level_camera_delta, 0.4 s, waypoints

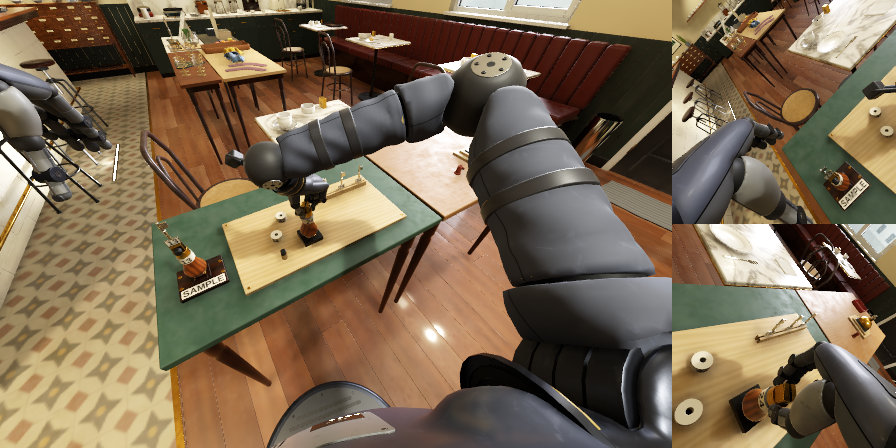R -75 395 408, 0 100 1, 44 -1 90, 20, tips 15 28 124, 24 63 125, 7 63 125, -10 43 56, -22 41 51. L -332 163 255, 0 100 0, 30 0 -95, 96, tips 15 12 123, 21 -106 124, 4 -106 125, -13 -107 122, -28 -104 102. Base. Camera 1336, 0 74 67, 100 0 0

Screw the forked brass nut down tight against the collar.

R500500500499461500507t500496500i500503500m500505500r500500500l500500500 L501500499 B500500500
